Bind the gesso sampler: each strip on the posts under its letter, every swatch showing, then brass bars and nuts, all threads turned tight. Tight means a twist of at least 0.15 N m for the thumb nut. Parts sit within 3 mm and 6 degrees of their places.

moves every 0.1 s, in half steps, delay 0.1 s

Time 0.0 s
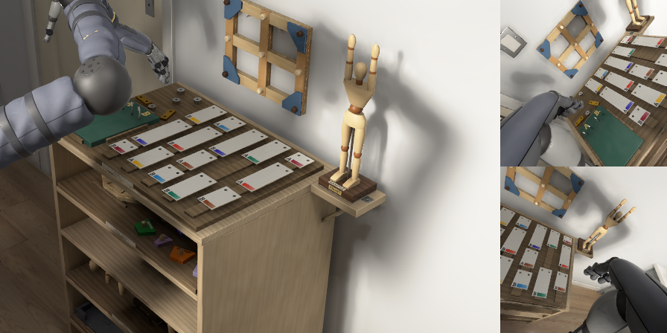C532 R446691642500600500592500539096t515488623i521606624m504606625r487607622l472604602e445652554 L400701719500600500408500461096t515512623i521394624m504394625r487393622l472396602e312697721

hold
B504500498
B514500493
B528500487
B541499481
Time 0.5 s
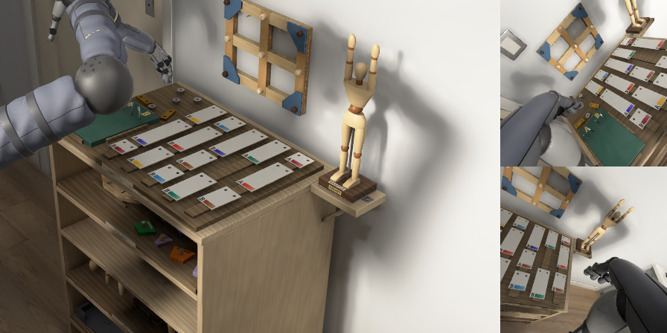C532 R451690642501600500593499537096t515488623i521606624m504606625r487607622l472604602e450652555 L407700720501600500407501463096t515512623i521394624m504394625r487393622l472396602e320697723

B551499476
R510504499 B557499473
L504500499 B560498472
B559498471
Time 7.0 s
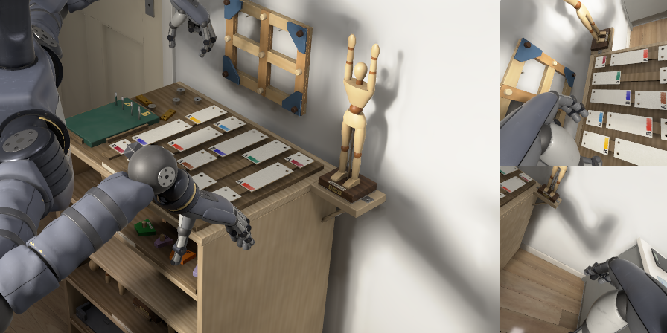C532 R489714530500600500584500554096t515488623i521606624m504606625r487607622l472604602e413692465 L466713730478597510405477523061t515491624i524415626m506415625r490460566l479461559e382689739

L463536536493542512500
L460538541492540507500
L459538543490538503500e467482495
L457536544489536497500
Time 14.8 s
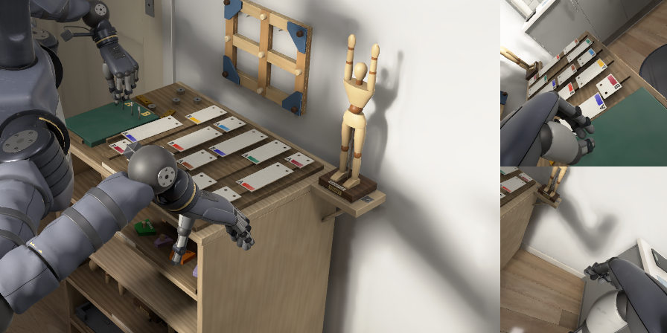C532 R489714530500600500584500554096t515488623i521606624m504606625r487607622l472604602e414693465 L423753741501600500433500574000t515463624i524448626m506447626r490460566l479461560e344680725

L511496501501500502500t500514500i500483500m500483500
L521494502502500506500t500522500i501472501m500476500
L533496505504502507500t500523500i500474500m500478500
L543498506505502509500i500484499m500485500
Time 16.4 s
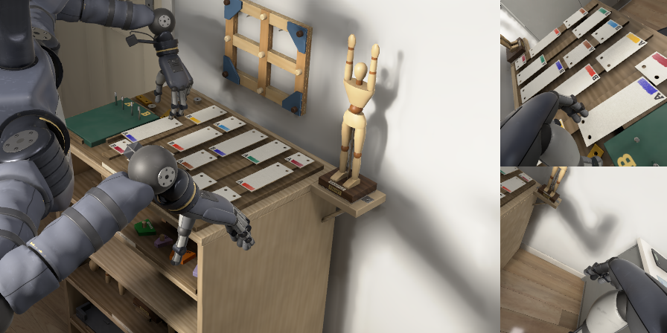C532 R489714530500600500584500554096t515488623i521606624m504606625r487607622l472604602e414693465 L454761745480597511438479576060t515491625i524415625m506416626r490460566l479461560e379689739

hold
hold
L500508500
L501516502
L500518500
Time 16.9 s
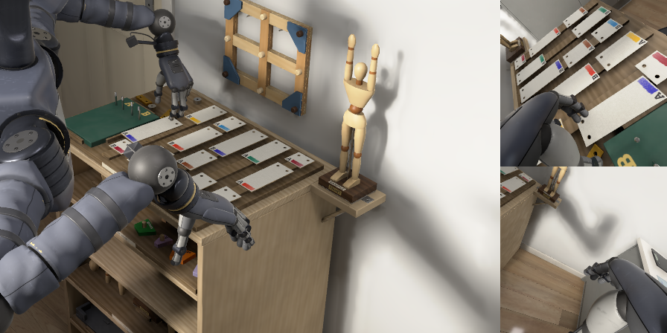C532 R489714530500600500584500554096t515488623i521606624m504606625r487607622l472604602e414693465 L454763745480597510438479575060t515491625i524415625m506416626r490460566l479461560e379689739

L502516499
L502512499
L500510500
L498508501
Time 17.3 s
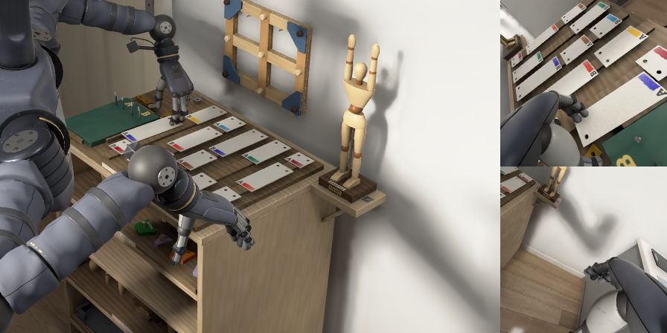C532 R489714530500600500584500554096t515488623i521606624m504606625r487607622l472604602e414693465 L454766745480597510438479575060t515491625i524415625m506416625r490460566l479461560e380690739

L498508501m500498500
L500508500
L501508498
L505506496m501497501
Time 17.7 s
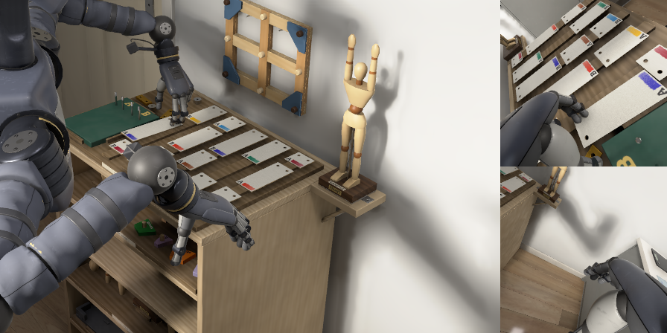C532 R489714529500600500584500554096t515488623i521606624m504606625r487607622l472604602e414693465 L454766744481598510438480576059t515491625i524416625m506417624r490460566l479461560e380690739

L507506496m501496501
L509506495m500494501
L510506493i499498500
L510506493m500493502
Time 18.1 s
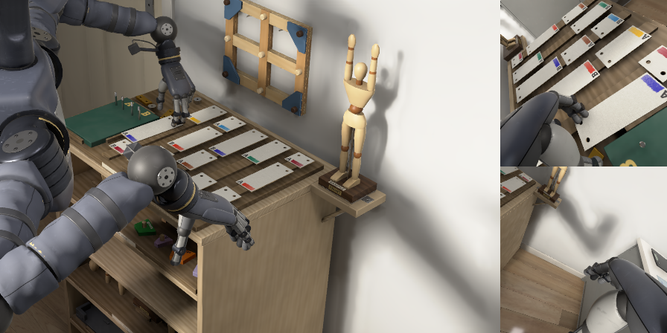C532 R489714529500600500584500554096t515488623i521606624m504606625r487607622l472604602e414693465 L456766743480598510438480575059t515491625i524416625m507418624r490460566l479461560e381690739

L510506493m500492502
L511506495
L513506494m500491502
L511506495
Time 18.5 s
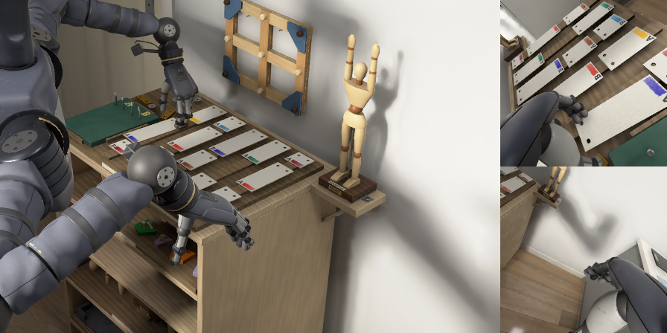C532 R488714529500600500584500554096t515488623i521606624m504606625r487607622l472604602e414693465 L458766742480598510438480575060t515491625i523415625m507418625r490460566l479461560e383691739

L511506495i501499500m500490502
L508506493
L507506496i501500500m499490501
Li500501500
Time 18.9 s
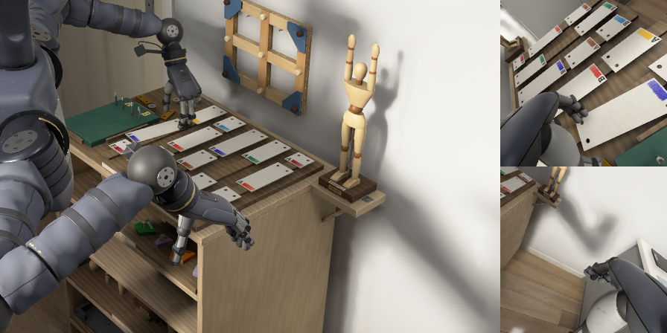C532 R489714529500600500584500554096t515488623i521606624m504606625r487607622l472604602e414693465 L460766741481598510438480575061t515491625i524414625m507417625r490460566l479461560e384691739

Lm499490501
hold
Lm500500501
Lm500503500
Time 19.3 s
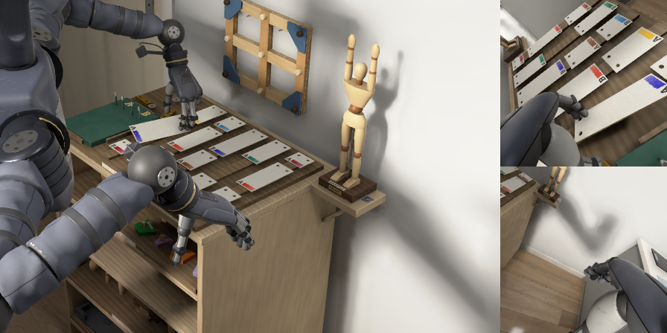C532 R489714530500600500584500554096t515488623i521606624m504606625r487607622l472604602e414693465 L460767741480597510438480576065t515491625i524415625m506407626r490460566l479461560e385692740

Lm500505500
L500498500m500506499
L500496500m500505499
L500494500m501505499
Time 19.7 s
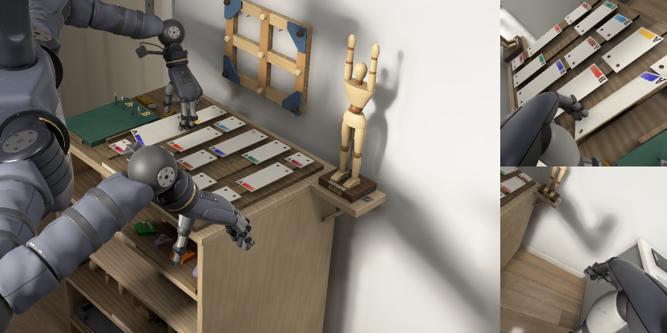C532 R489714530500600500584500554096t515488623i521606624m504606625r487607622l472604602e414693465 L460766740480597510438479576062t515491625i524415625m506413626r490460566l479461560e384691740

L500494500
L500494500m501503500
L500492500m500501500
L498490499m500499500
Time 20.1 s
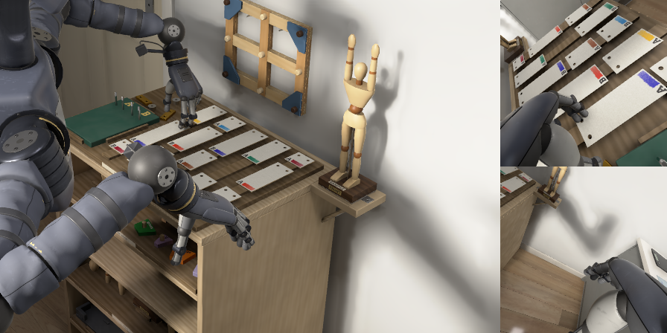C532 R489714530500600500584500554096t515488623i521606624m504606625r487607622l472604602e414693465 L460765741480597510438479575060t515491625i524415625m507416625r490460566l479461560e384691739

L493488490496502495500
L485488477495504489500
L472496460491508482500
L462504449487510479500
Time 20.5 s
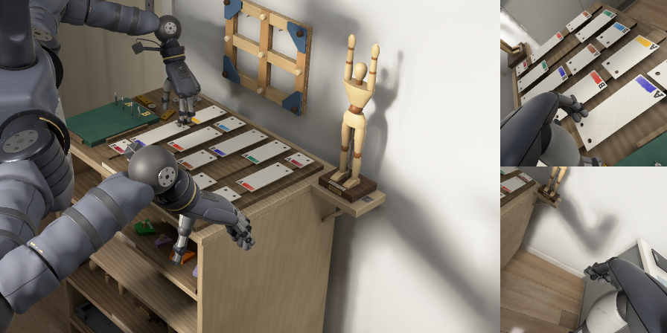C532 R489714530500600500584500554096t515488623i521606624m504606625r487607622l472604602e414693465 L457763735488599507439487578061t515491625i524415625m507415625r490460566l479461560e377689739

L465508452488508481500
L475508466491506484500
L489506483493504492500
L496502495
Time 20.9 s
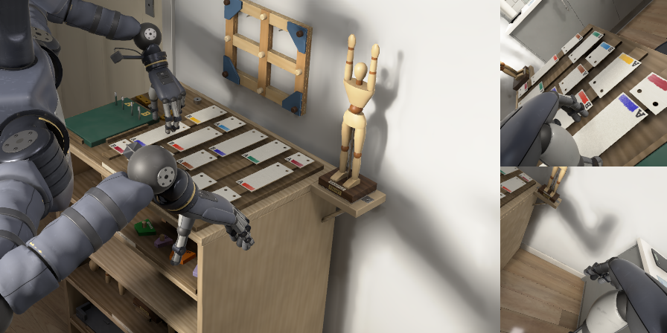C532 R489714530500600500584500554096t515488623i521606624m504606625r487607622l472604602e414693465 L452764728499600501442499581061t515491625i524415625m507415625r490460566l479461560e370686737

hold
L500500500500500500500
L500500500500498500500
L499504496500492500500
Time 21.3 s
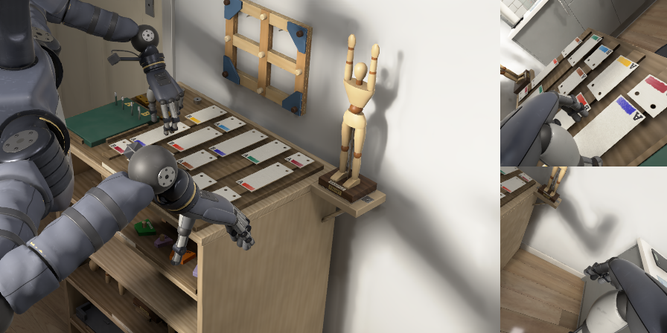C532 R489714530500600500584500554096t515488623i521606624m504606625r487607622l472604602e414693465 L452765727500600500441500581061t515491625i524415625m507415625r490460566l479461560e370686737

L496508495500484500500
L496510495500482500500
L496510495500482500500
L499514496
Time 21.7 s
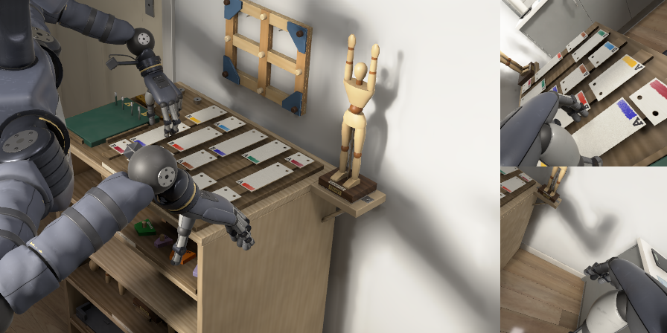C532 R489714530500600500584500554096t515488623i521606624m504606625r487607622l472604602e414693465 L451767726500600500432500574061t515491625i524415625m507415625r490460566l479461560e367685737

L500518500
L501518502
L500514500
hold
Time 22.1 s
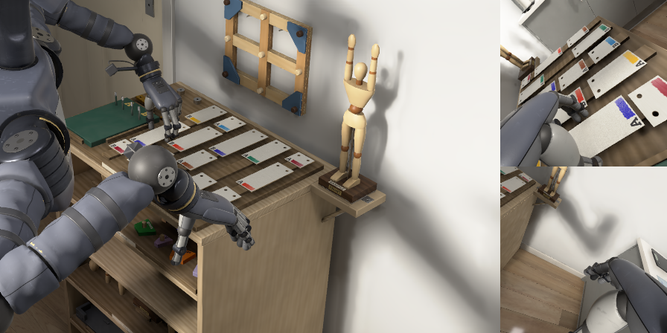C532 R489714530500600500584500554096t515488623i521606624m504606625r487607622l472604602e414693465 L451770726500600500431500573061t515491625i524415625m507415625r490460566l479461560e368685737

hold
hold
Lt500496500i500505500m500505500
hold
Lt500495500i500505500m500505500
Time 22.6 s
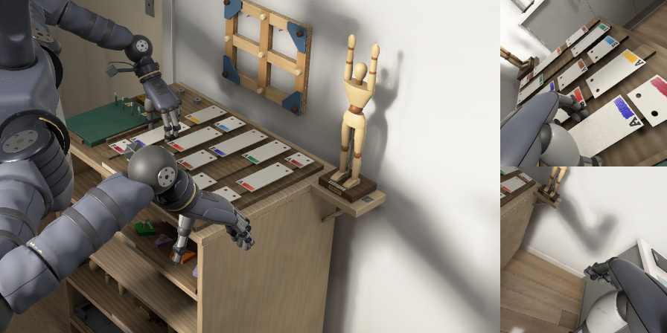C532 R489714530500600500584500554096t515488623i521606624m504606625r487607622l472604602e414693465 L451770726500600500431500573057t515489625i524418625m507418625r490460566l479461560e368685737

Lt500501500i500505500m500505500
Lt500498500i500501500m500501500
Lt500492500i500502500m499502500r500500498l500499498
Lm499501500r500500497l501500497
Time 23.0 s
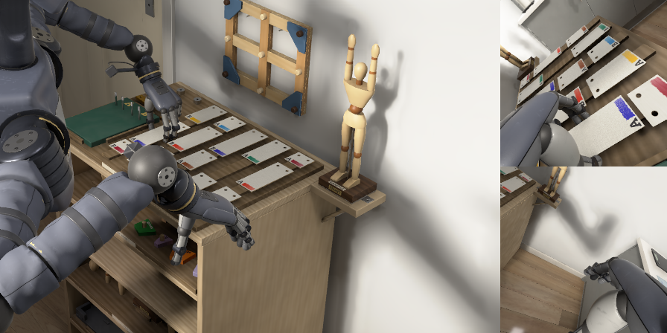C532 R489714530500600500584500554096t515488623i521606624m504606625r487607622l472604602e414693465 L451770726500600500431500573054t515489625i524421626m507421625r490460566l479461560e368685737

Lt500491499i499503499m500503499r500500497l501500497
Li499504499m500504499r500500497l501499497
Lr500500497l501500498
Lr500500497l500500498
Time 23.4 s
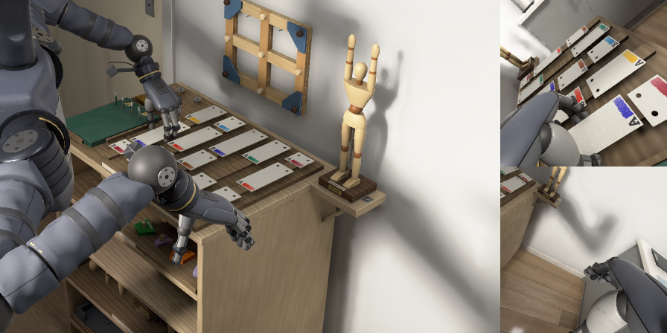C532 R489714530500600500584500554096t515488623i521606624m504606625r487607622l472604602e414693465 L451770726500600500431500573052t515487624i523420625m506420625r490460562l479460556e368685737

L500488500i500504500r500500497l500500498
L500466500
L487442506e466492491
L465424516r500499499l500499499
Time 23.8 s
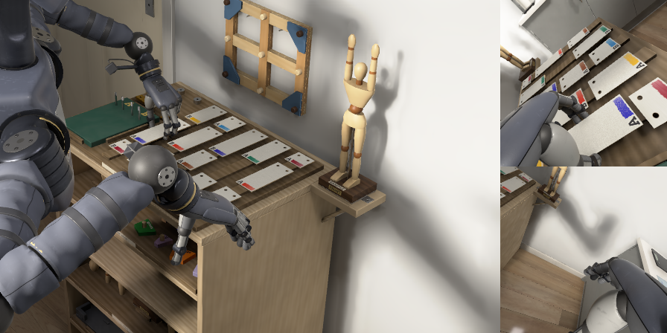C532 R489714530500600500584500554096t515488623i521606624m504606625r487607622l472604602e414693465 L450763727500600500432500573051t515487624i524420625m506420625r490460559l479460553e365684736

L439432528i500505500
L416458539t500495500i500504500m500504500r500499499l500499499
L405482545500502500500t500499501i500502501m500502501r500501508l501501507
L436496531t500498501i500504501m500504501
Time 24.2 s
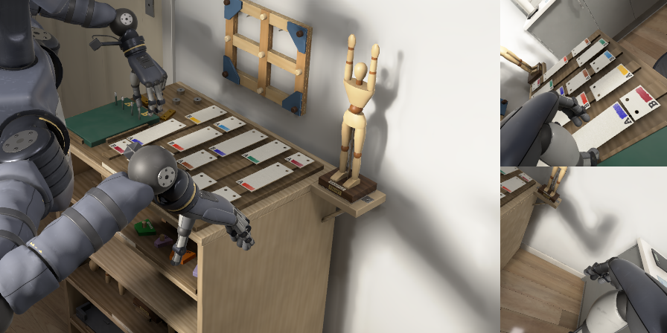C532 R489714530500600500584500554096t515488623i521606624m504606625r487607622l472604602e414693465 L436753733500600500432500573038t515479624i523426625m506425625r490459558l478459553e350679729

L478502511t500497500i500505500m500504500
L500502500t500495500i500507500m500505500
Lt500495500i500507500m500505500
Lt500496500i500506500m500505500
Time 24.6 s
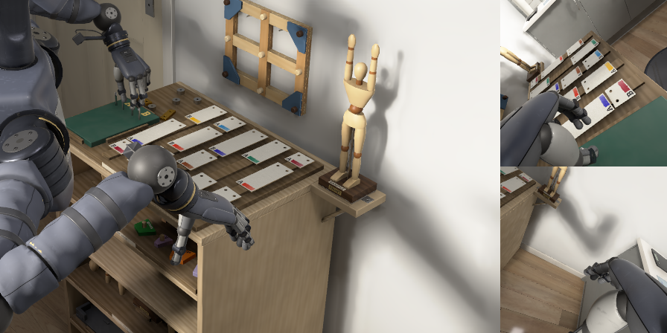C532 R489714530500600500584500554096t515488623i521606624m504606625r487607622l472604602e414693465 L431753736500600500432500573029t515475624i523432626m506430625r490460566l479461560e349679728

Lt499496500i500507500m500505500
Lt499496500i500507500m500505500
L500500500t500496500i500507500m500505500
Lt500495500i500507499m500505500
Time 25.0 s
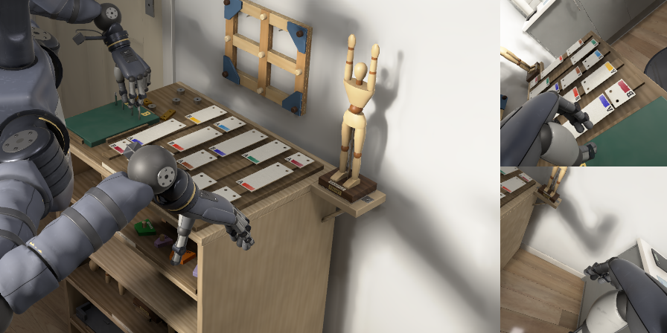C532 R489714530500600500584500554096t515488623i521606624m504606625r487607622l472604602e414693465 L431753736500600500432500573016t515470625i524441626m506437625r490460566l479461560e349679728

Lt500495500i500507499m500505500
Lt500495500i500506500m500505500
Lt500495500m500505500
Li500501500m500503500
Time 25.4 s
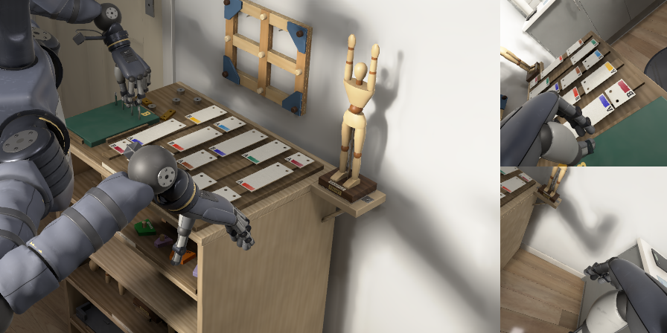C532 R489714530500600500584500554096t515488623i521606624m504606625r487607622l472604602e414693465 L431753736500600500432500573002t515463625i524449626m506444626r490460566l479461560e349679728

L510500497t500508500i500488500m500491500
L525502493500498500500t500518500i500477500m500481500
L546508486500496500500t500525500i501469500m500477500
L566512483500496500500t500521500i500480500m500480500
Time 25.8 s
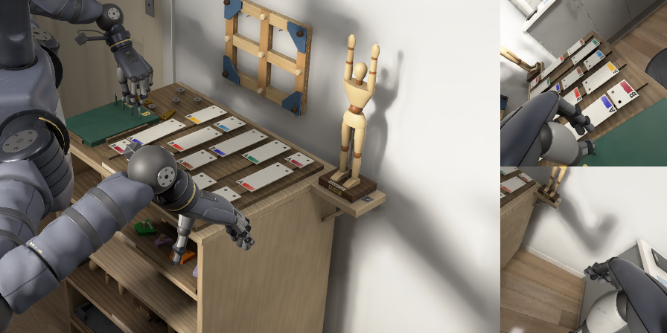C532 R489714530500600500584500554096t515488623i521606624m504606625r487607622l472604602e414693465 L434754735500600500431500573027t515474625i524434626m506431626r490460566l479461560e352680730

L573524480i500487499
L570538482500496500500
L548544486
L523540493
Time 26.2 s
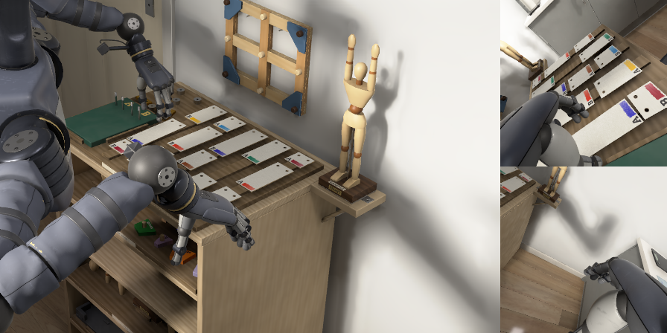C532 R489714530500600500584500554096t515488623i521606624m504606625r487607622l472604602e414693465 L450761730499600500429500571061t515491625i524415625m506416626r490460566l479461560e364684736

L508526498501498498500
L502510499
hold
hold
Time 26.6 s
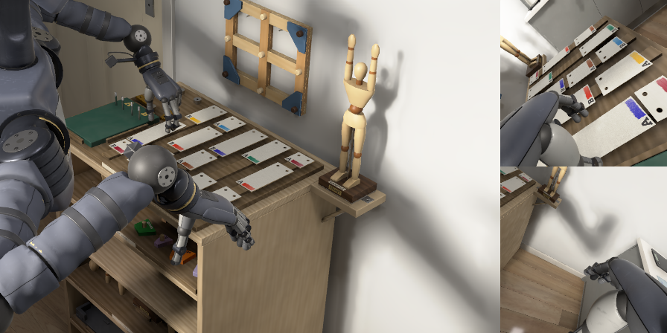C532 R489714530500600500584500554096t515488623i521606624m504606625r487607622l472604602e414693465 L451765730500600500429500570061t515491625i524415625m506416625r490460566l479461560e366684736

L500512500
L498522501
L498524501
L499520498
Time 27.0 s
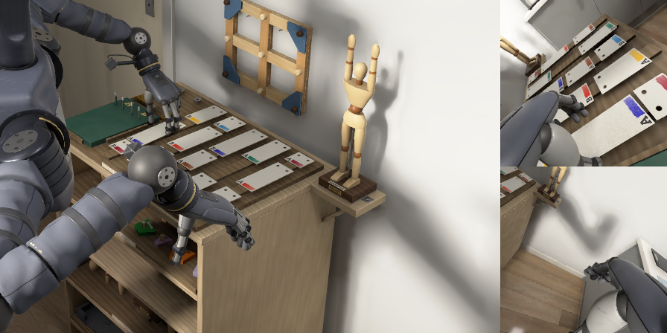C532 R489714530500600500584500554096t515488623i521606624m504606625r487607622l472604602e414693465 L451768730500600500429500570061t515491625i524415625m506416625r490460566l479461560e367685736

L499514498
L500508500
L500504500
hold
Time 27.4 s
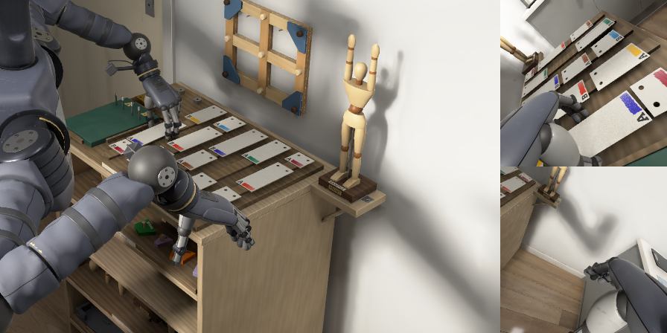C532 R489714530500600500584500554096t515488623i521606624m504606625r487607622l472604602e414693465 L451770730500600500429500570061t515491625i524415625m506416625r490460566l479461560e368685737

hold
Lt500497500i500504500m500504500
Lt500496500i500505500m500505500
Li500505500m500505500
Lt500496500i500505500m500505500
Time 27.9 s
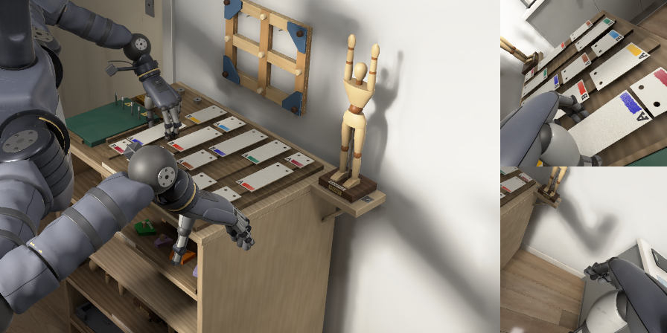C532 R489714530500600500584500554096t515488623i521606624m504606625r487607622l472604602e414693465 L451770730500600500429500570055t515488625i524419625m506419626r490460566l479461560e368685737

Lt500500499i500501500m500501500
Lt500495499i499502500m500502499r500500499l500500499
Lt501489499i499504500m500504499r500500497l500500497
Lt501486499i499506500m500506499
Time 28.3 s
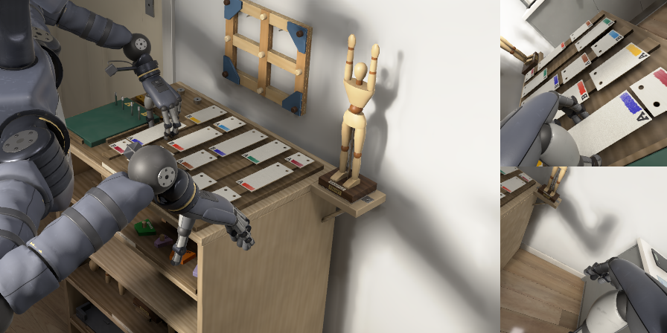C532 R489714530500600500584500554096t515488623i521606624m504606625r487607622l472604602e414693465 L451771730500600500429500570052t515487624i524420626m506420625r490460564l479460558e368685737

Lt501488499i500506499r500500497l501500497
Lt500487499i500508499m500508499r500500497
Lr500500497l500500498
Lr500500497l500500498
Lr500500497l500500498
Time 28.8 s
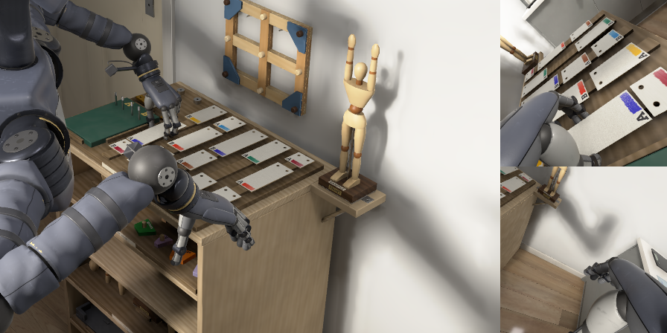C532 R489714530500600500584500554096t515488623i521606624m504606625r487607622l472604602e414693465 L451771730500600500429500570052t515487624i524421625m506421625r490460560l479460555e368685737

hold
L500498500t501486498r500499498l500499498
L500494500
L500488500
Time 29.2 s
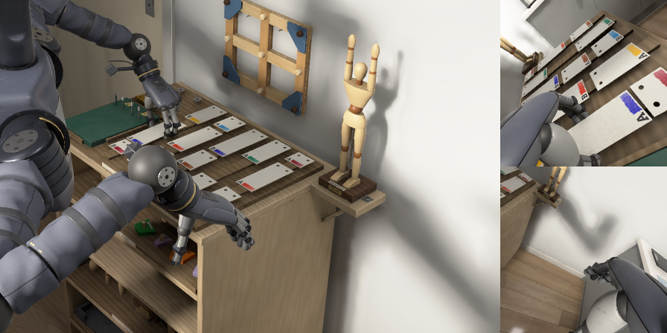C532 R489714530500600500584500554096t515488623i521606624m504606625r487607622l472604602e414693465 L451770730500600500429500570052t515487624i524421625m506421626r491460558l479460552e368685737

L500488500r499499499l500499499
L500492500
hold
Lr500499499
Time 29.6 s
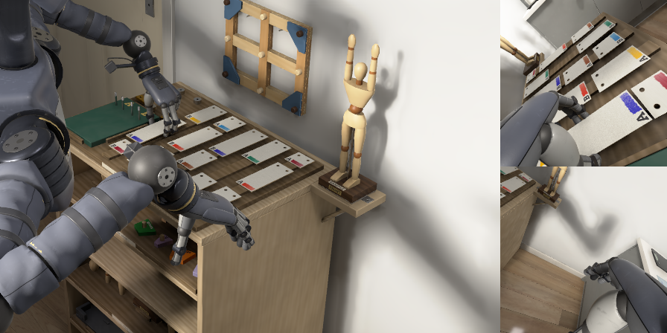C532 R489714530500600500584500554096t515488623i521606624m504606625r487607622l472604602e414693465 L451768730500600500429500570052t515487624i524421625m506421626r490459557l478459551e367685736

hold
L500496500
L500478500
L497458503
L476440511
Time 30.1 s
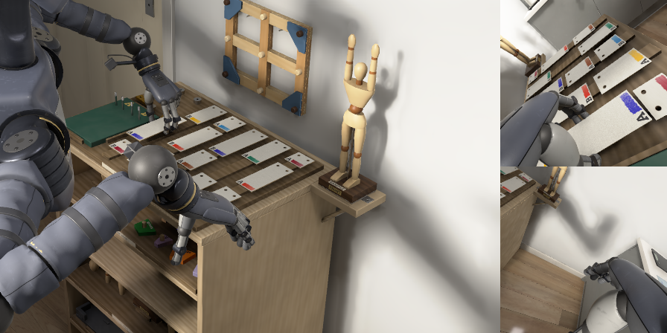C532 R489714530500600500584500554096t515488623i521606624m504606625r487607622l472604602e414693465 L451764730500600500429500570052t515487624i524421625m506421626r490458556l478459551e365684736

L452434520498502501500
L428450532498504501500
L414474540e442486471
L407492544501504502500
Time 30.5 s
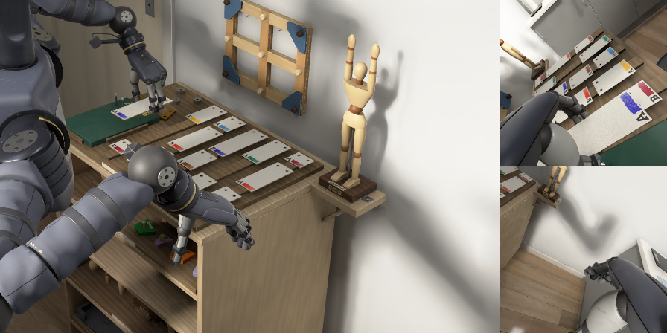C532 R489714530500600500584500554096t515488623i521606624m504606625r487607622l472604602e414693465 L434753738500600500430500572052t515487624i524421625m506421626r490458556l478459551e353680730

L405500545
L406506542498504501500
L412508540
L432516530
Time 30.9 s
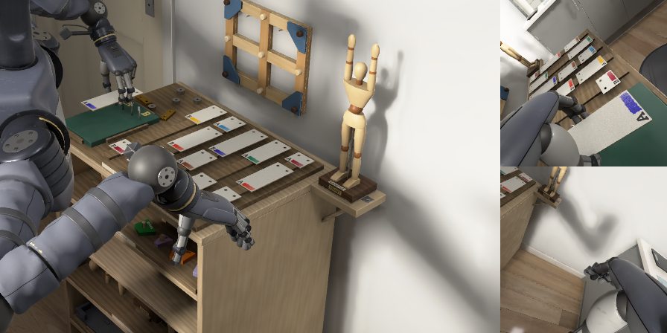C532 R489714530500600500584500554096t515488623i521606624m504606625r487607622l472604602e414693465 L416754746501600499432501573052t515487624i524421625m506421626r490458556l478459551e343677725

L456520519501502502500
L480514510
hold
hold
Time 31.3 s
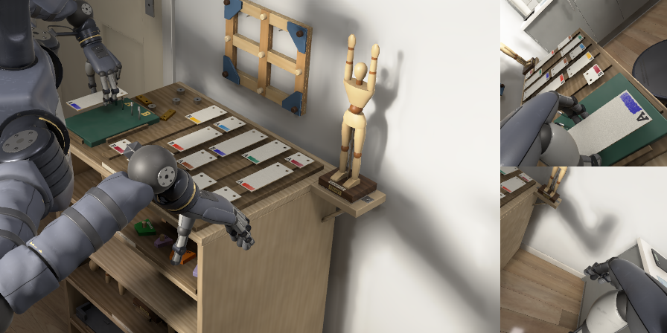C532 R489714530500600500584500554096t515488623i521606624m504606625r487607622l472604602e414693465 L410757749500600499433500574052t515487624i524421625m506421626r490458556l478459551e342678724

hold
L501504498
L501508498t502486499r500499499
L502508499
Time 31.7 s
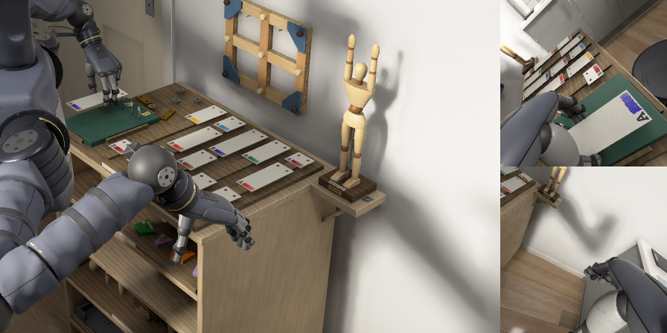C532 R489714530500600500584500554096t515488623i521606624m504606625r487607622l472604602e414693465 L410758749500600500433500574052t516487624i524421625m506421626r490458556l478459551e342678724

L500506500
L500504500
L500504500
hold
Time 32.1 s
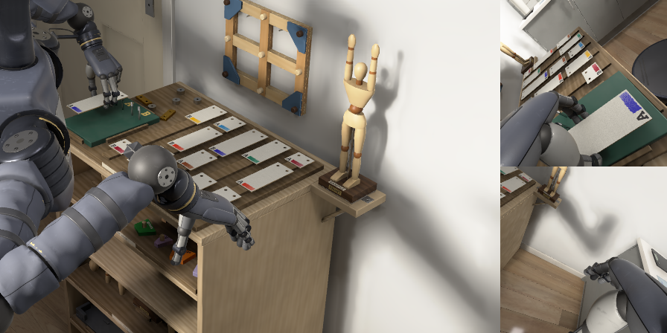C532 R489714530500600500584500554096t515488623i521606624m504606625r487607622l472604602e414693465 L411759749500600500433500574052t516487624i524421625m506421626r490457556l478459551e343678724

L500502500
L500502500
hold
hold
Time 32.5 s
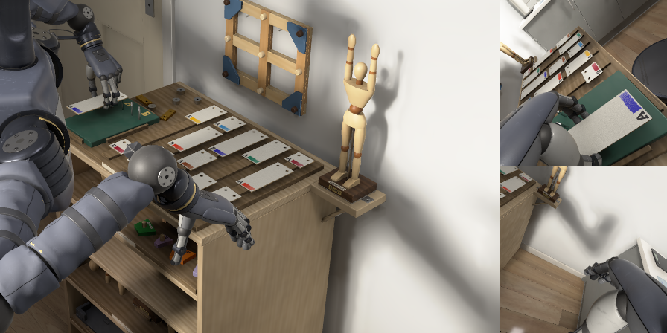C532 R489714530500600500584500554096t515488623i521606624m504606625r487607622l472604602e414693465 L411759749500600500433500574052t516487624i524421625m506421626r490457556l478459551e343678724

L500508500
L500518500
L500522500
L500522500
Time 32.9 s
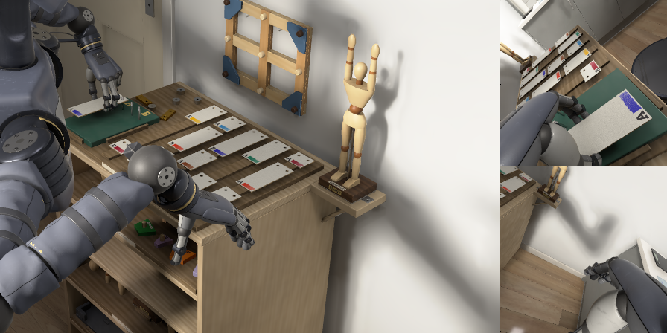C532 R489714530500600500584500554096t515488623i521606624m504606625r487607622l472604602e414693465 L411763749500600500433500574052t516487624i524421625m506421626r490457556l478459551e344679725

L500522500
L500520500
L498512501t500486498m500507498
hold
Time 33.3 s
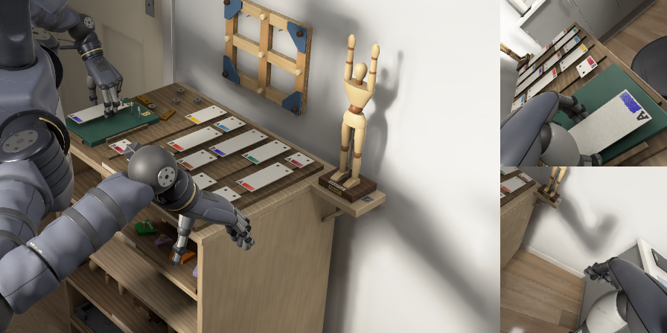C532 R489714530500600500584500554096t515488623i521606624m504606625r487607622l472604602e414693465 L411767749500600499433500574052t516487624i524421625m506421625r490457556l478459551e345680726

L500500500
hold
Lt500490499i499505499m500505499
L500498500t500496500i500502500m500502500
